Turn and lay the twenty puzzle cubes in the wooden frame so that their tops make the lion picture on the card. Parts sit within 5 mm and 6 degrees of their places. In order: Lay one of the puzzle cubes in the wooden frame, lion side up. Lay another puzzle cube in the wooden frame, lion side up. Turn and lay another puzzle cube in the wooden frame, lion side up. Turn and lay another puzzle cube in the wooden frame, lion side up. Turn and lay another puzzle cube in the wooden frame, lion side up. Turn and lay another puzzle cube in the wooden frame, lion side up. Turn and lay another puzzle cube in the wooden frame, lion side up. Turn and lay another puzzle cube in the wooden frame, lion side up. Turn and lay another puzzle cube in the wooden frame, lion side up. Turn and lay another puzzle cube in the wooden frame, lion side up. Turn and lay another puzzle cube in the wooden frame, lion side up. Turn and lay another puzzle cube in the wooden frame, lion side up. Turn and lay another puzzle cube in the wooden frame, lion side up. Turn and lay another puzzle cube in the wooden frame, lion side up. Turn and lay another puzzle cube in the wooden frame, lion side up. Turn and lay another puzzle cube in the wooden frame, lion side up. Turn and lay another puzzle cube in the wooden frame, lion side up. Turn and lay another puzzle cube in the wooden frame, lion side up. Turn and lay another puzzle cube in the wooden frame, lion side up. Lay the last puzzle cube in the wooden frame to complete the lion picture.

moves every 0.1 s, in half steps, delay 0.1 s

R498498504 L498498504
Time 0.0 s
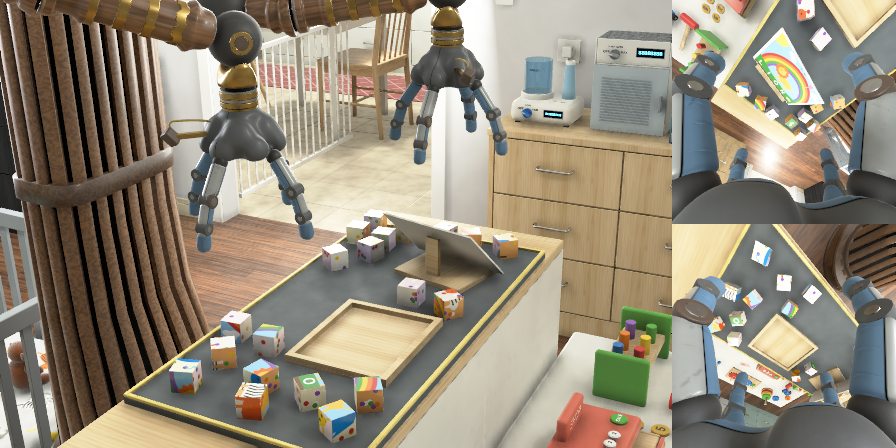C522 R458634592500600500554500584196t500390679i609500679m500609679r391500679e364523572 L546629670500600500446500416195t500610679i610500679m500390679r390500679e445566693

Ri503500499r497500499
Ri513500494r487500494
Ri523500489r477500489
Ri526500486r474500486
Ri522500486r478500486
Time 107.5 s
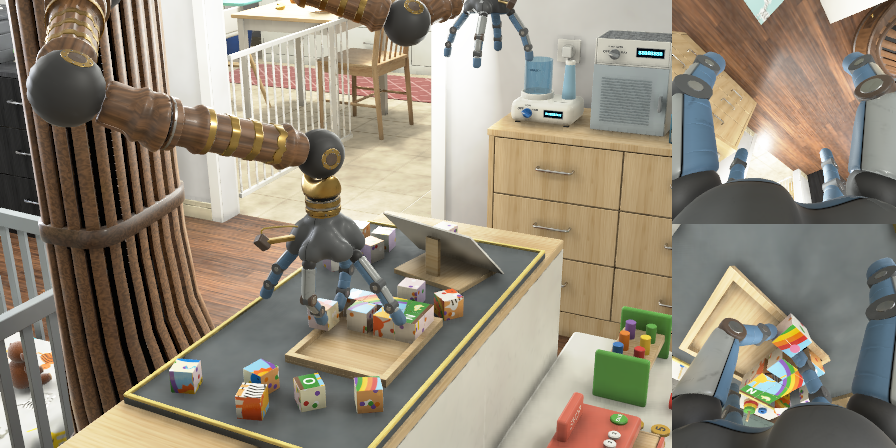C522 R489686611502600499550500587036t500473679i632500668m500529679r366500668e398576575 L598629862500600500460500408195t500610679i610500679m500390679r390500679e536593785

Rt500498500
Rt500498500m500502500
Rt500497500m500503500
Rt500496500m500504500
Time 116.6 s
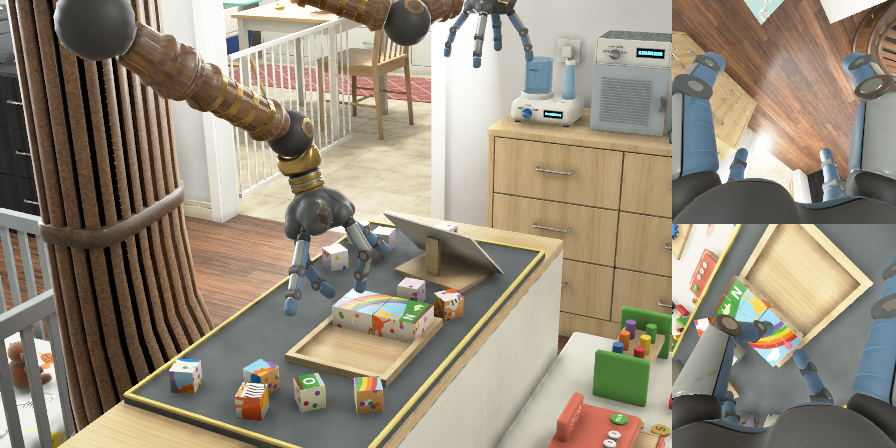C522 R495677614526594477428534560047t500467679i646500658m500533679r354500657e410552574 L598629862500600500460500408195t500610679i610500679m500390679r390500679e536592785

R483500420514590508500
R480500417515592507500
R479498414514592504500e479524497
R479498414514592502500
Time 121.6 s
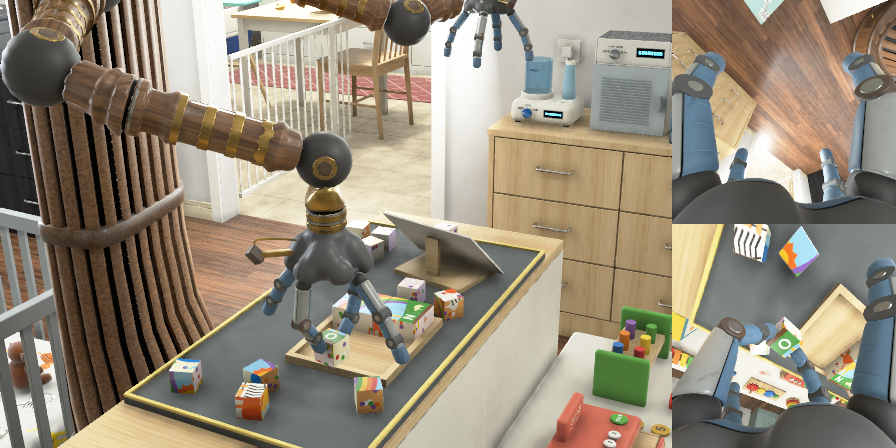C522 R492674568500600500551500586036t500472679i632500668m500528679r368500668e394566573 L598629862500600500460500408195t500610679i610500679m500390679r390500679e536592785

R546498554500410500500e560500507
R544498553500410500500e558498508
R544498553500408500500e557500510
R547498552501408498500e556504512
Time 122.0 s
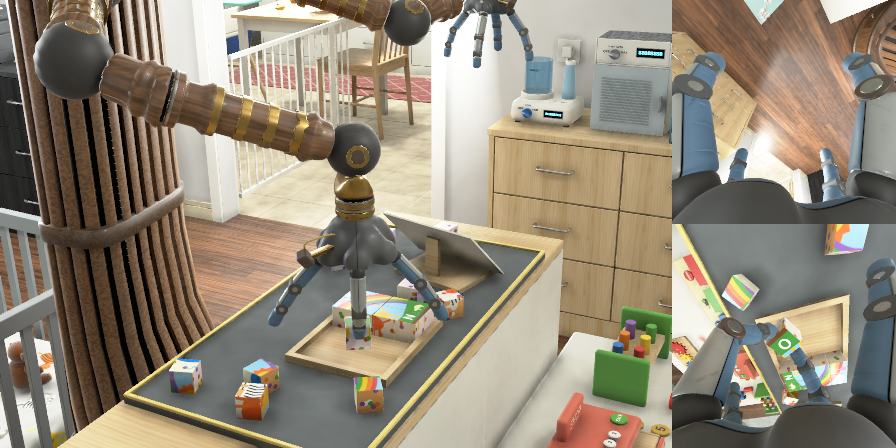C522 R501674578500600500492500600036t500472679i632500668m500528679r368500668e402565574 L598629862500600500460500408195t500610679i610500679m500390679r390500679e536592785

R547498552501410498500e560502514
R545500551501412498500e559504516
R542502548500416500500e558504517
R531502538500436500500e544506515
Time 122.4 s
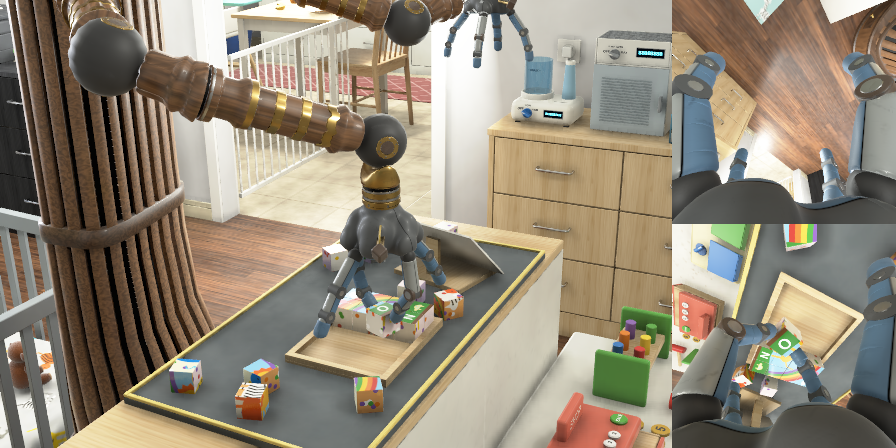C522 R513674590500600500425500566036t500472679i632500668m500528679r368500668e417565577 L598629862500600500460500408195t500610679i610500679m500390679r390500679e536592785

R519504526501460498500e528506510
R508502512501480498500
hold
hold
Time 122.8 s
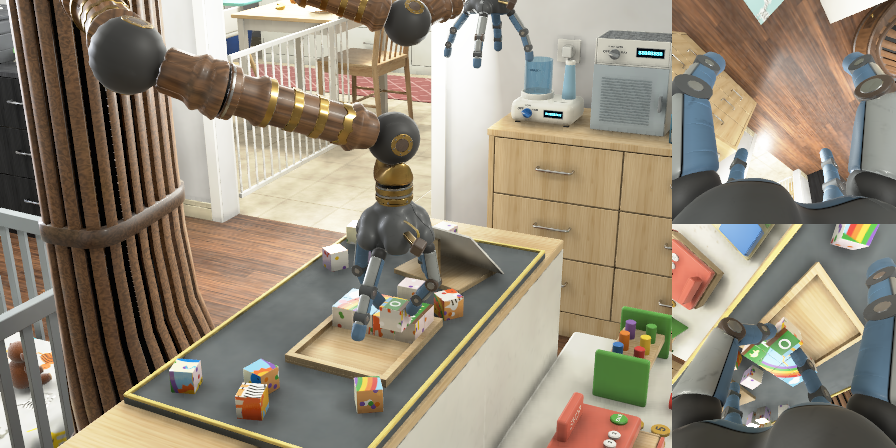C522 R516675594500600501413500550036t500472679i632500668m500528679r368500668e420565578 L598629862500600500460500408195t500610679i610500679m500390679r390500679e536592785

hold
hold
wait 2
R496506500498500499500
R495518502496502498500
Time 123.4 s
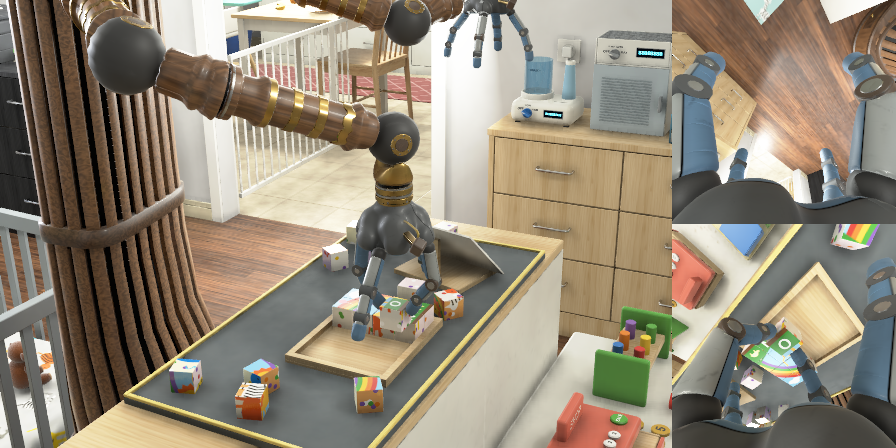C522 R516676594500600500413500550036t500472679i632500668m500528679r368500668e420565578 L598629862500600500460500408195t500610679i610500679m500390679r390500679e536592785

R495530502
R497536501
R504534502
R509526504
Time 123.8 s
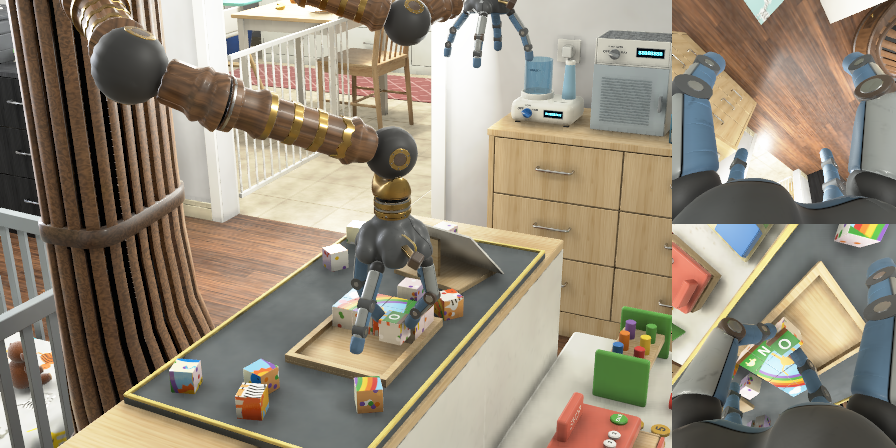C522 R516682594500600499414501551036t500472679i632500668m500528679r368500668e420569579 L598629862500600500460500408195t500610679i610500679m500390679r390500679e536592785

R507516503
R504506502
R501502503
R502500501500500500500t500503499m500496499
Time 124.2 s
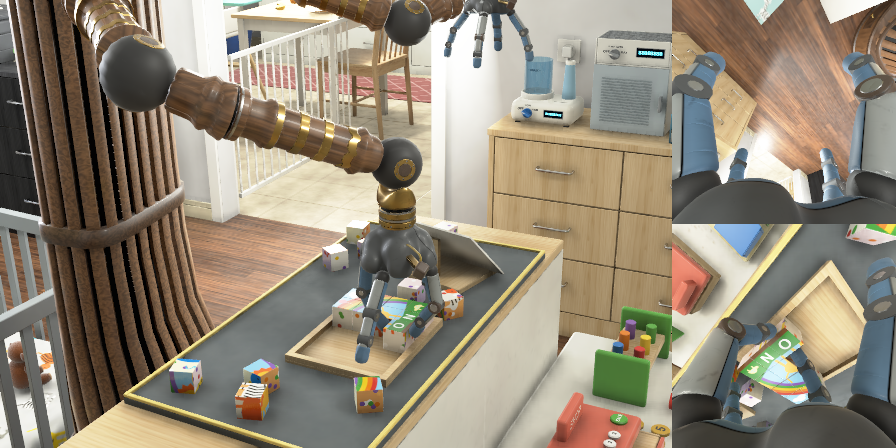C522 R518686594500600499414501551036t500472679i632500668m500528679r368500668e422572580 L598629862500600500460500408195t500610679i610500679m500390679r390500679e536592785

R500500500t500501500m500499500
Rt500499500m500501500
Rt500498500
Rt500497500m500501499
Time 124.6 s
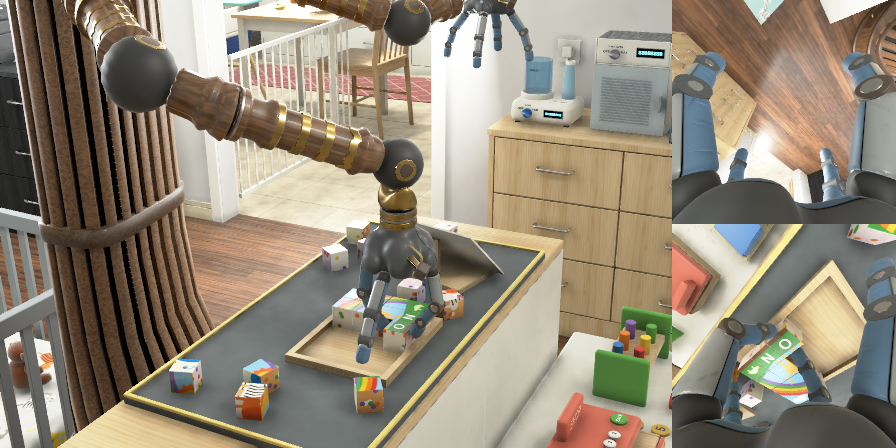C522 R518686594500600499414500551039t500471679i632500668m500529680r368500668e423572581 L598629862500600500460500408195t500610679i610500679m500390679r390500679e536592785

Rt500497500m500502500
Rt500496500i502500498m500505500r497500498
Rt500498500i508500494m500504500r492500494
Ri511500492m500502499r489500492
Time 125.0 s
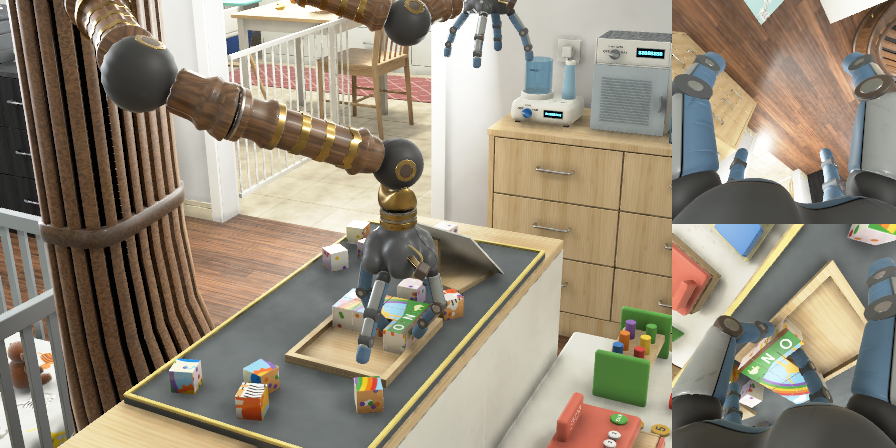C522 R518686594500600499414501551046t500467679i633500668m500532680r367500668e423572580 L598629862500600500460500408195t500610679i610500679m500390679r390500679e536592785

Ri510500492r490500492
Ri506500495r493500494
Ri503500497
Rr497500498
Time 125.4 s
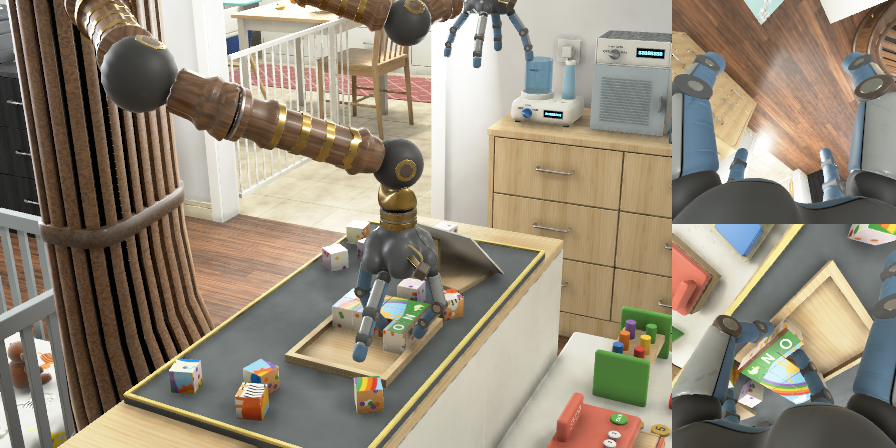C522 R518686594500600499414501551047t500467679i644500659m500533679r356500659e423572580 L598629862500600500460500408195t500610679i610500679m500390679r390500679e536592785

Ri502500499
hold
R497496501
R497476501
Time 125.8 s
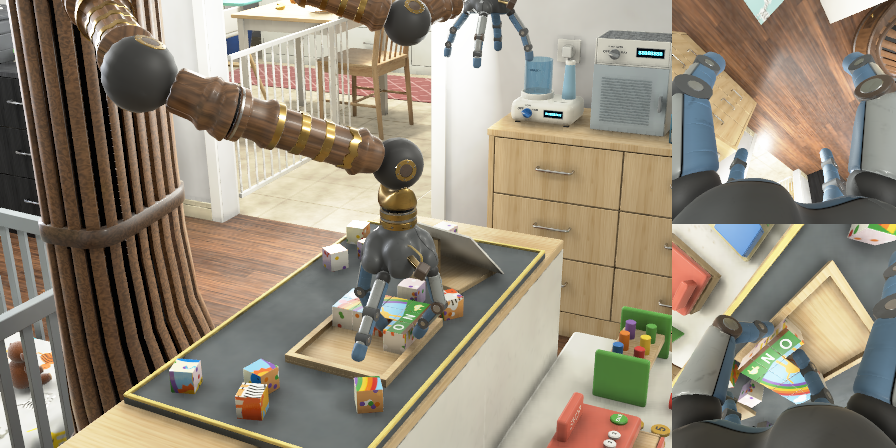C522 R518686594500600499414501551047t500467679i646500657m500533679r354500657e423572580 L598629862500600500460500408195t500610679i610500679m500390679r390500679e536592785

R496456498500502500500e506474496
R488460492500514500500
R477478483500530500500
R460492473500552500500
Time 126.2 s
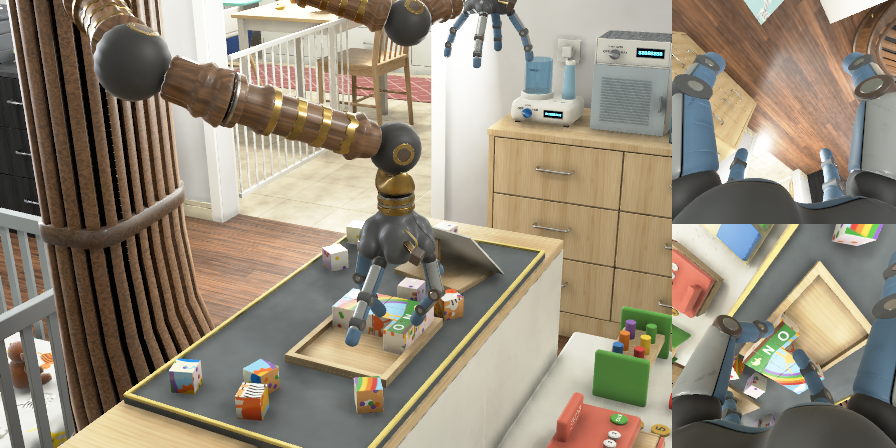C522 R516679593500600499420501560047t500467679i646500658m500533679r354500658e419567578 L598629862500600500460500408195t500610679i610500679m500390679r390500679e537592785

R445496462500572500500e456502487
R437498454500582500500e449500486
R435500453502584501500e444506488
R436500456502584501500e443510490
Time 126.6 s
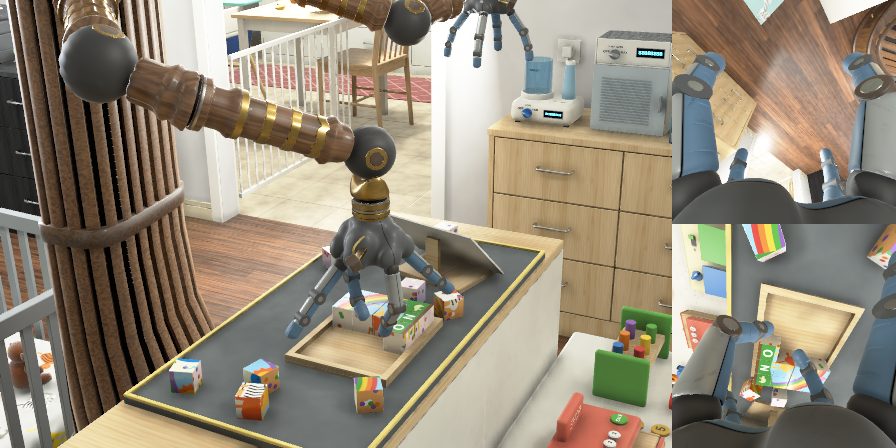C522 R503678583500600499468501595047t500467679i646500658m500533679r354500658e406567575 L598629862500600500460500408195t500610679i610500679m500390679r390500679e536592785

R436498456500584500500e442512492
R436500456500584500500e446508493
R436500456500584500500
R436498456500584500500
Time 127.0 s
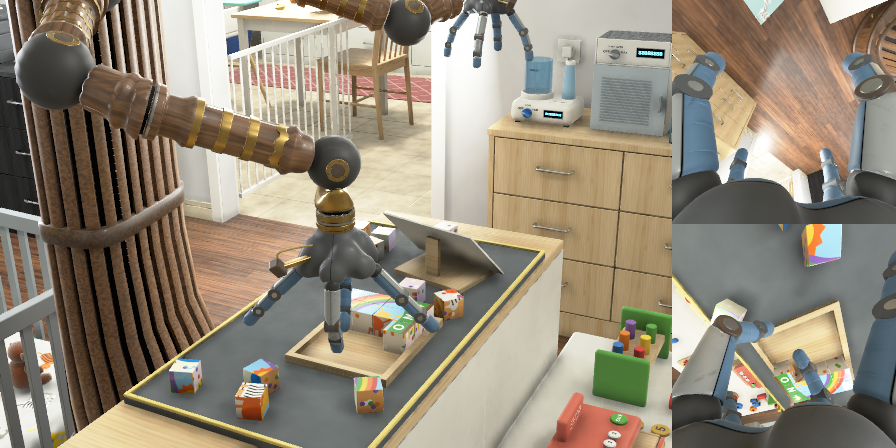C522 R489678574500600499532500595047t500467679i646500658m500533679r354500658e392569573 L598629862500600500460500408195t500610679i610500679m500390679r390500679e536592785

R436498456500584500500e445510500
R437498454500584500500e449510501
R437498454500584500500e448510503
R436498456500584500500e454510504
